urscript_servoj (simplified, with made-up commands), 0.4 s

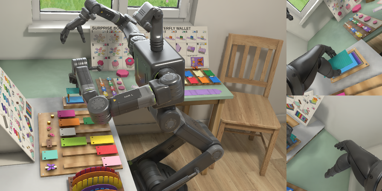R joints 100 99 -59 122 -88 85 -155, 368 -429 255, 0 0 -100, 100 0 0, 96, tips 15 -12 123, 21 106 124, 4 106 125, -13 107 122, -28 104 102. L joints 81 1 -74 93 77 -68 -7, 377 -190 80, 0 -1 -100, 8 100 -1, 52, tips 16 -12 124, 24 -79 125, 6 -79 125, -10 -43 56, -22 -42 51. Torso joints 192. Base. Camera 711 1493 1060, -33 -80 -50, -94 33 10
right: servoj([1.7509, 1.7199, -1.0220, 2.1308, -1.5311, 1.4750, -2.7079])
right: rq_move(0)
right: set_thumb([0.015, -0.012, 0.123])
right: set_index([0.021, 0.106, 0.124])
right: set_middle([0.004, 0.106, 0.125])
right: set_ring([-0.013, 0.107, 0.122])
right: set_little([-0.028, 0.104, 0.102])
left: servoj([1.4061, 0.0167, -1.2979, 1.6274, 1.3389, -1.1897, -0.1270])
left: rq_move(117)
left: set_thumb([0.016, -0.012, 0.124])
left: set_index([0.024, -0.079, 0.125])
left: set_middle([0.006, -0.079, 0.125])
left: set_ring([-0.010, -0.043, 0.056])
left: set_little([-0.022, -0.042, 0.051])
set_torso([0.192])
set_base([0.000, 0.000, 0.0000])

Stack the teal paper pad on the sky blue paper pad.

right: servoj([1.7507, 1.7207, -1.0227, 2.1301, -1.5306, 1.4739, -2.7092])
left: servoj([1.3914, 0.0208, -1.2950, 1.6176, 1.3484, -1.1798, -0.1422])
left: rq_move(157)
left: set_thumb([0.018, -0.043, 0.118])
left: set_index([0.023, -0.063, 0.123])
left: set_middle([0.005, -0.065, 0.122])
left: set_little([-0.021, -0.041, 0.051])
set_base([0.000, 0.000, -0.0003])
